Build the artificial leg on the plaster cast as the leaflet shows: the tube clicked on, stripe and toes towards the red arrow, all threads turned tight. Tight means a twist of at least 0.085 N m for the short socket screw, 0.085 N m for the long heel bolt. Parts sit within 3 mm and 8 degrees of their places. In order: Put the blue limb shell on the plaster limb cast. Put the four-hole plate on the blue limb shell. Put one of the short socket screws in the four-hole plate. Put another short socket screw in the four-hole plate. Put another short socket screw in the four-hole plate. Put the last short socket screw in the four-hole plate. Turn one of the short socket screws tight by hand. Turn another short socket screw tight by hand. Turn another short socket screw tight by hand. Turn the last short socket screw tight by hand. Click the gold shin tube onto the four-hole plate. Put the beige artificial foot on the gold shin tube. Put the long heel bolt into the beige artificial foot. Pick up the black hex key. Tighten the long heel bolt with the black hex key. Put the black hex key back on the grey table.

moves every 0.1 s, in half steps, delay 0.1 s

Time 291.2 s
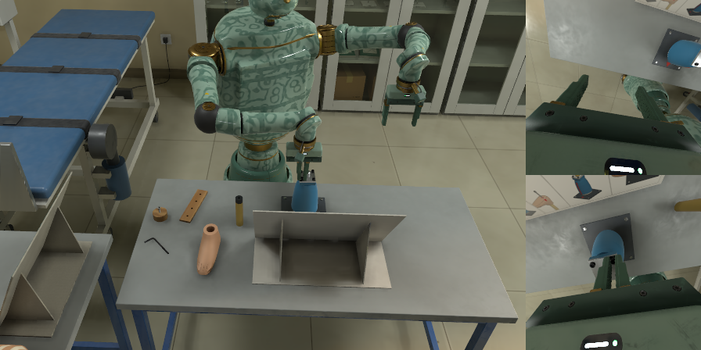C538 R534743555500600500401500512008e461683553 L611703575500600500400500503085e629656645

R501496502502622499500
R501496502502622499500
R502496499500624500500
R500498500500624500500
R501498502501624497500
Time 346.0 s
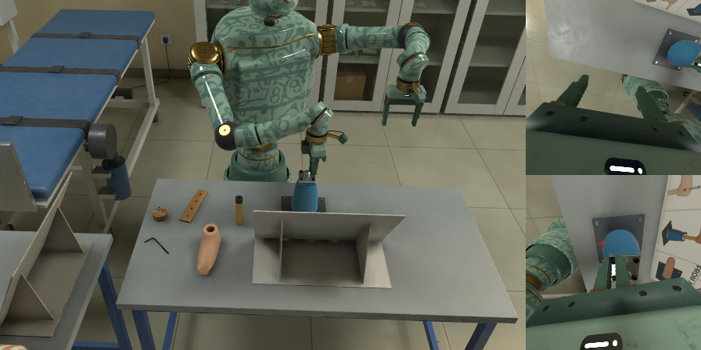C538 R544743564500600500514500401008e474707564 L611703575500600500400500503085e629656645

R498498501499564498500
R500498500500592500500e495478489
R501498502500610500500
R501498502500618500500
R500498500499620498500
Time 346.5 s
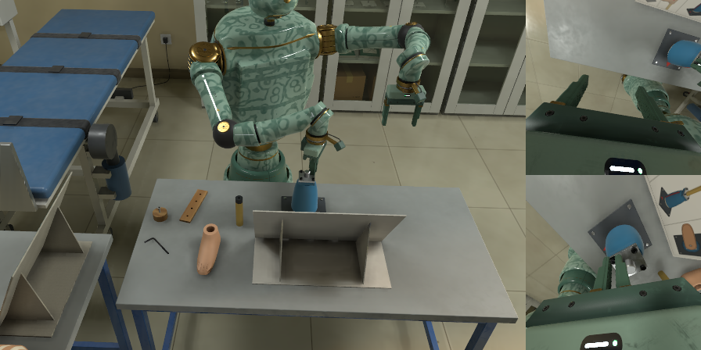C538 R544743564500600500453500411008e473703561 L611703575500600500400500503085e629656645

R499496498499620498500e495474489
R500496500500620500500
R500496500500622500500
R500496500500622500500
R500496500500620500500
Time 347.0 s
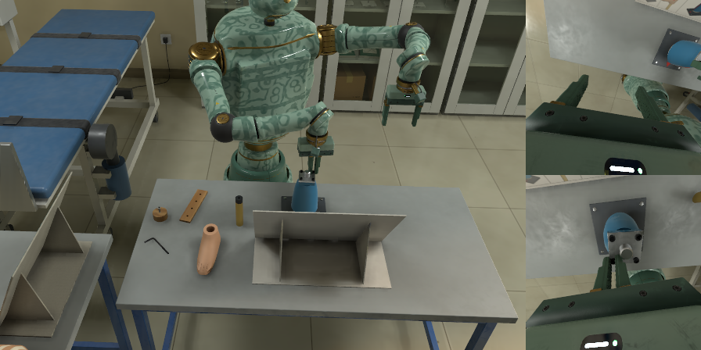C538 R544743564500600500400500500008e472695558 L611703575500600500400500503085e629656645

R500496500502620499500e498472494
R500496500499620498500
R501496502499620498500
R501496502500620500500
R501496502502620499500
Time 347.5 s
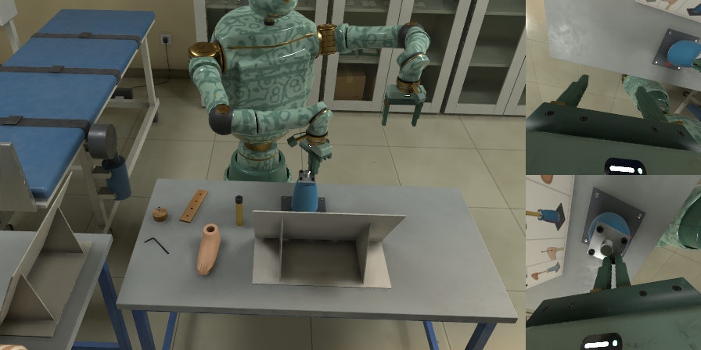C538 R544743564500600500454500589008e471687556 L611703575500600500400500503085e629656645

R501496502501622497500
R500496500501622497500e501474497
R500496500502620499500
R501496502502620499500
R501496502500620500500
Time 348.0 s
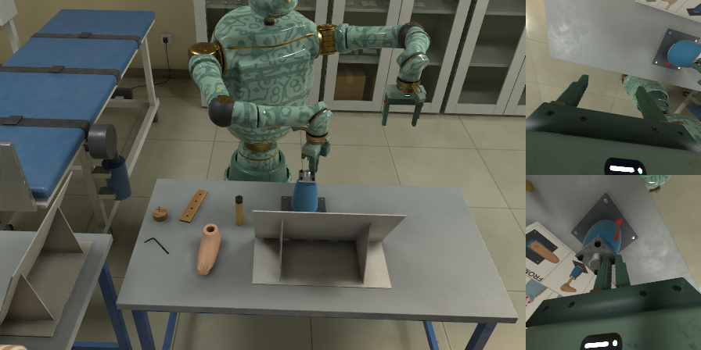C538 R544743564500600500557500582008e472679555 L611703575500600500400500503085e629656645

R501496502500618500500
R501496502501604497500
R501496502501582497510
R500496500501548497508
R500496500500516500500
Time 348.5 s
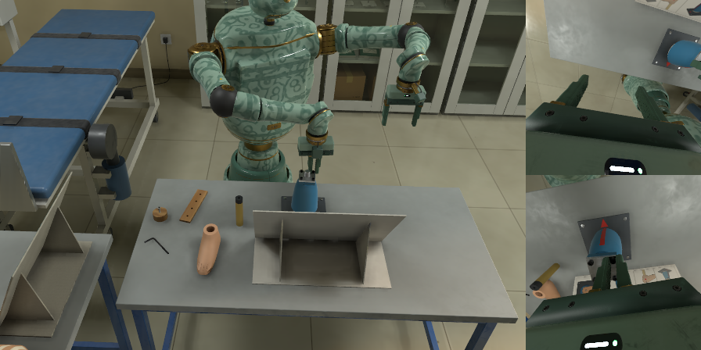C538 R544743564500600500600500500018e473671556 L611703575500600500400500503085e629656645

R498482501500492500500
R498468501500472500500
R498466501500438500500
R499476503498404501500
R498488501498388501500
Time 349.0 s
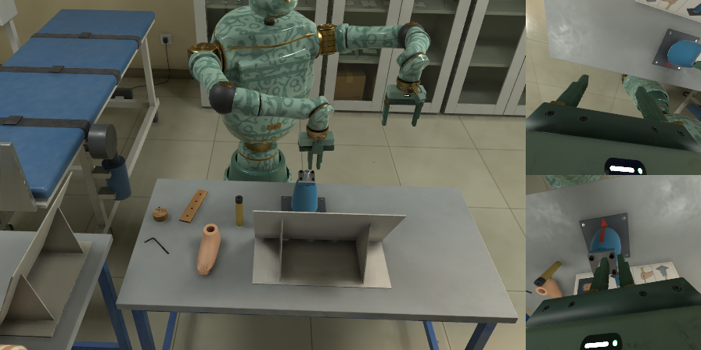C538 R544738564500600500599500514016e472669556 L611703575500600500400500503085e629656645

R498496501498386501500e496538498
R498500501498386501500
R498502501498386501500
R500502500498386501500
R500500500498386501500
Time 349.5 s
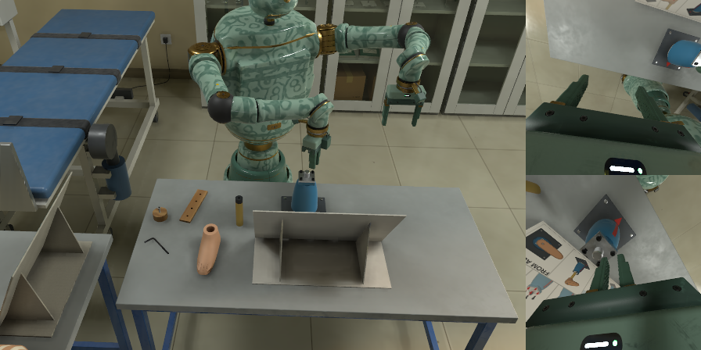C538 R544737564500600500539500592016e471677555 L611703575500600500400500503085e629656645

R498500501498384501500
R498500501498384501500e502538503
R499500503498386501500
R499500503500386500500
R498500501498386501500
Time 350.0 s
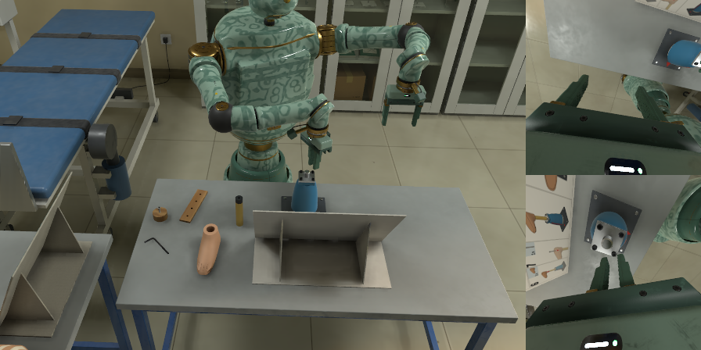C538 R544737564500600500441500581016e471686556 L611703575500600500400500503085e629656645

R498500501498386501500e505536511
R498500501498386501500
R498500501500384500500
R498502501500384500500
R499500503500386500500e509536513
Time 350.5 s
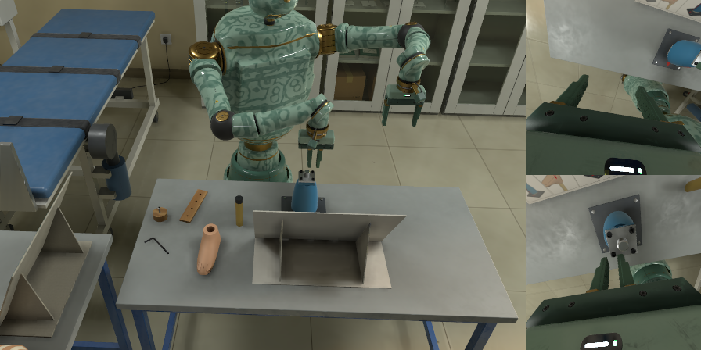C538 R544737564500600500400500490016e472694558 L611703575500600500400500503085e629656645

R499500503498386501500
R500500500498386501500
R500500500500386500500e503512505
R499500503500388500500e500502500
R498498501500402500500
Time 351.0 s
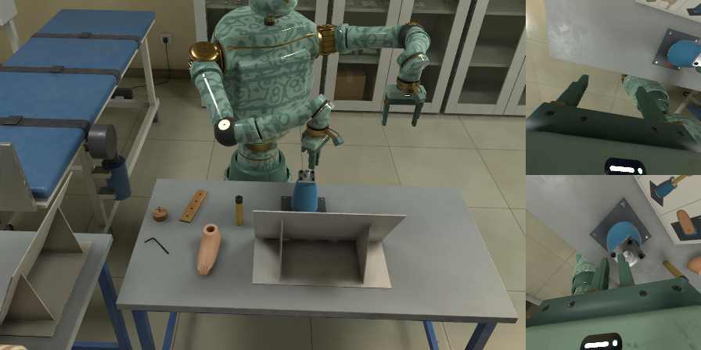C538 R544737564500600500457500410016e474702561 L611703575500600500400500503085e629656645

R498498501500422500500e500500500
R500500500500454500500
R500498500
hold
hold
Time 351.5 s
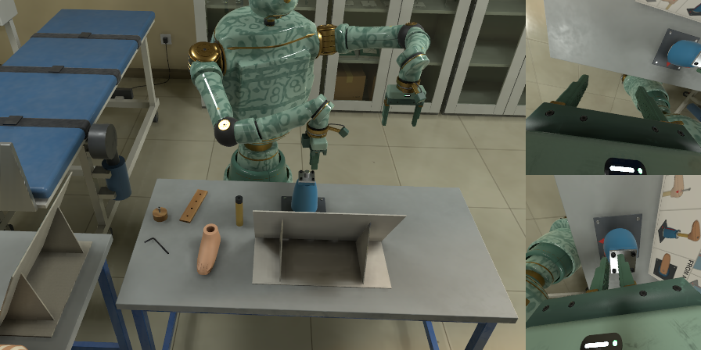C538 R544737564500600500513500401016e474702561 L611703575500600500400500503085e629656645

R498510501
R497520499
R497528499
R498528501
R498522501
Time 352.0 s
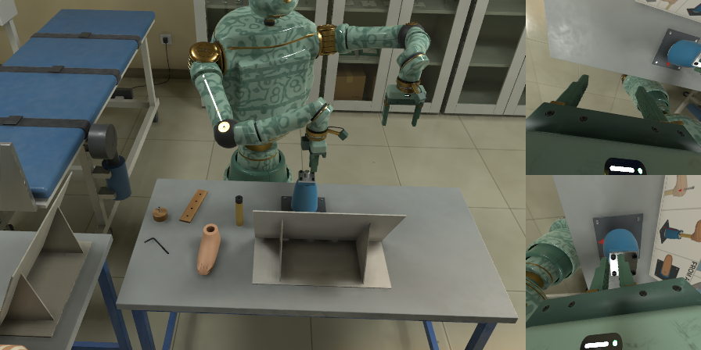C538 R544740564500600500513500401016e474704562 L611703575500600500400500503085e629656645

R498514501500498500500
R500506500
R500502500500500500484
hold
hold
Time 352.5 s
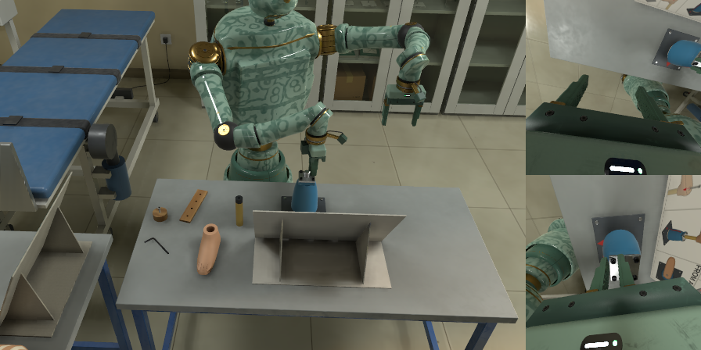C538 R544743564500600500513500401008e474707563 L611703575500600500400500503085e629656645

hold
R498502501500504500500
R498502501500530500500
R498502501500560500500
R500502500500590500500
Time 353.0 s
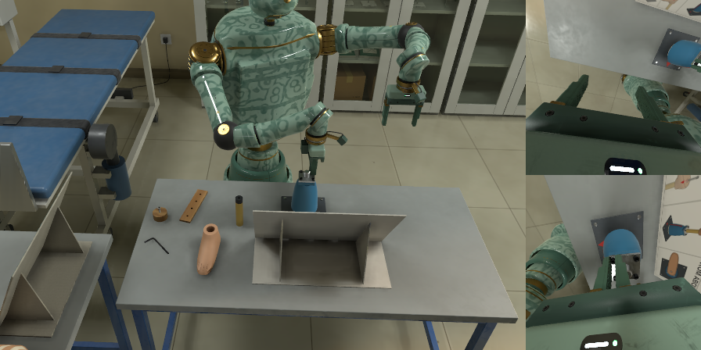C538 R544743564500600500499500400008e473706563 L611703575500600500400500503085e629656645

R500502500500608500500
R500502500500616500500
R500502500500616500500e493476490
R500500500499616498500
R499500498499616498500
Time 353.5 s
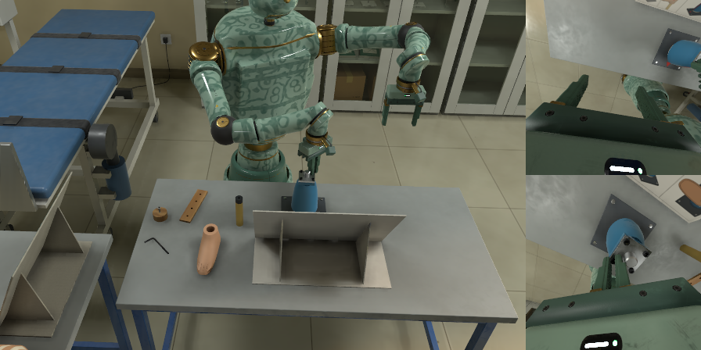C538 R544743564500600500417500444008e472699560 L611703575500600500400500503085e629656645

R499500498500616500500
R499500498500616500500
R499500498500616500500e497476492
R499500498500616500500
R499500498500616500500
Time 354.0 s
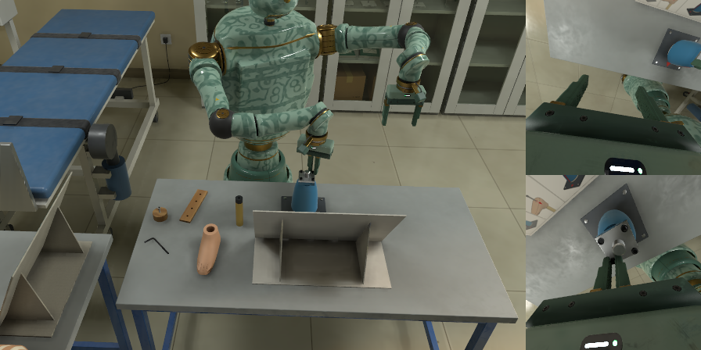C538 R544743564500600500410500543008e471692557 L611703575500600500400500503085e629656645

R499500498500614500500
R499498498500614500500
R499498498500616500500
R500498500500616500500e501474497
R500498500500616500500
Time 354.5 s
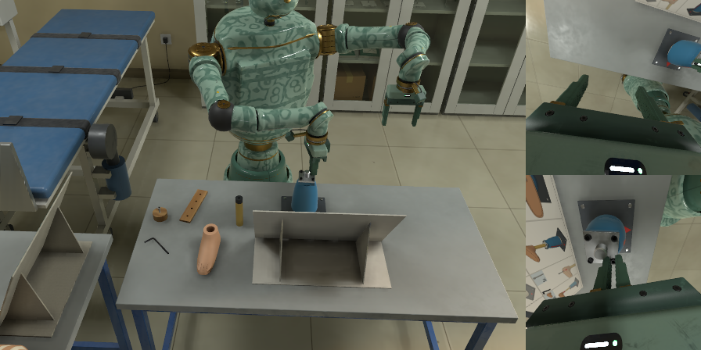C538 R544744564500600500491500600009e471684556 L611703575500600500400500503085e629656645

R500498500500616500500
R500498500499616498500
R500498500499616498500
R500498500502614499500
R501498502502602499500
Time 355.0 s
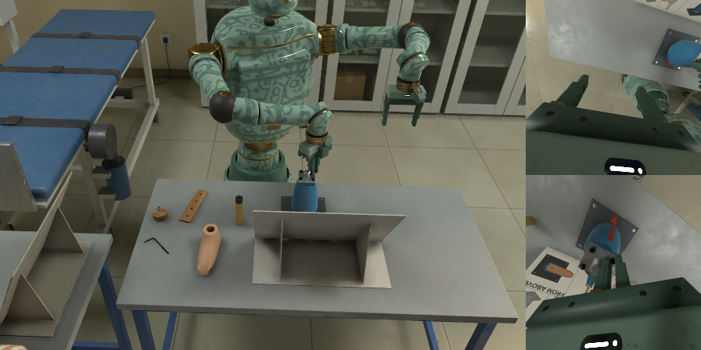C538 R544744564500600500581500558008e472676555 L611703575500600500400500503085e629656645

R501496502502582499500
R501496502500558500500
R500496500500540500500
R498496501499526498500
R501496502499518498500
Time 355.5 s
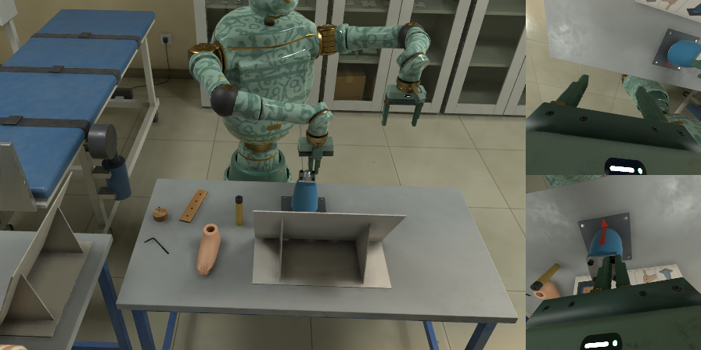C538 R544744564499600500600501503008e473671556 L611703575500600500400500503085e629656645

R501498502500514500500
R501498502502512499500
R501498502502508499500
hold
hold
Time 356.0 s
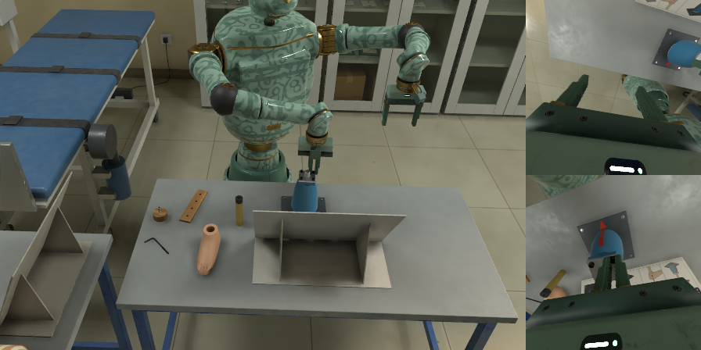C538 R544744564500600501600500493008e473670556 L611703575500600500400500503085e629656645

R501498502499508498500
R501496502499514498500
R501496502500512500500
hold
hold
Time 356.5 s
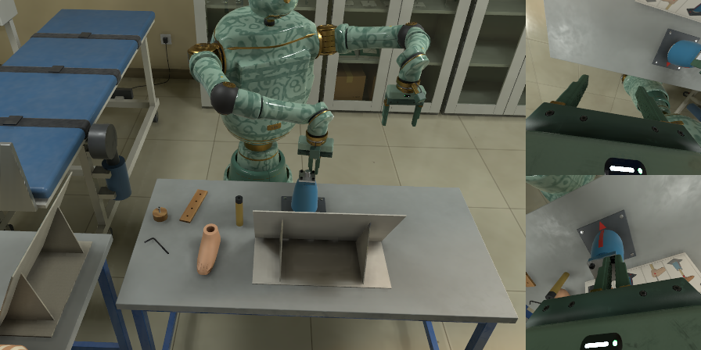C538 R544744564499600500599501486008e474669556 L611703575500600500400500503085e629656645

R500498500499524498500
R500498500499544498500
R501498502500540500500
R501498502502524499500
hold
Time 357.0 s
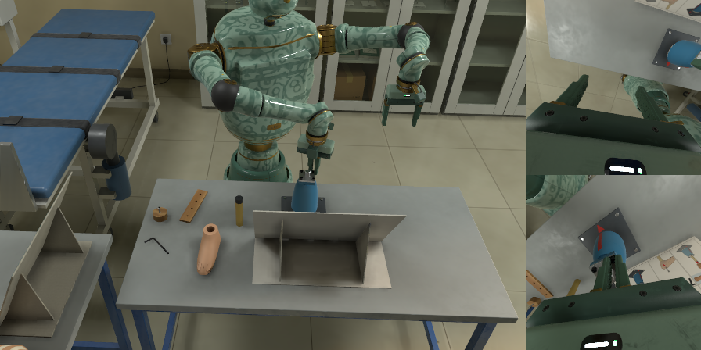C538 R544744564499600500593501463008e474667556 L611703575500600500400500503085e629656645

R500496500499504498500
hold
hold
R501498502500500500510
R501498502500500500509
